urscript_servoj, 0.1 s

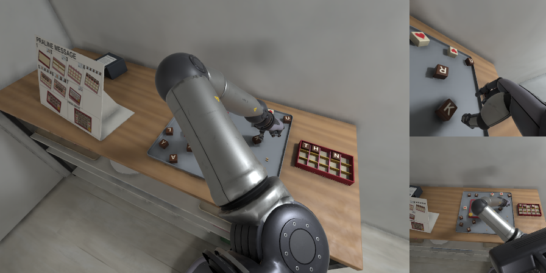R joints 113 9 -56 112 55 -10 28, 248 -545 861, -1 -3 -100, -44 -90 3, 27, tips 12 12 105, 12 67 105, 6 37 62, -8 34 55. Torso joints 760. Base. Head -46 52. Camera 107 -55 1426, 43 -45 -78, -72 -70 0
servoj([1.9794, 0.1656, -0.9817, 1.9507, 0.9613, -0.1756, 0.4839])
rq_move(169)
set_thumb([0.012, 0.012, 0.105])
set_index([0.012, 0.067, 0.105])
set_middle([0.006, 0.037, 0.062])
set_ring([-0.008, 0.034, 0.055])
set_torso([0.760])
set_base([0.000, 0.000, 0.0000])
set_head([-0.8005, 0.9002])

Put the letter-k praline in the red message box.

servoj([1.9893, 0.1751, -0.9797, 1.9537, 0.9598, -0.1668, 0.4759])
rq_move(168)
set_base([0.026, 0.009, 0.0015])
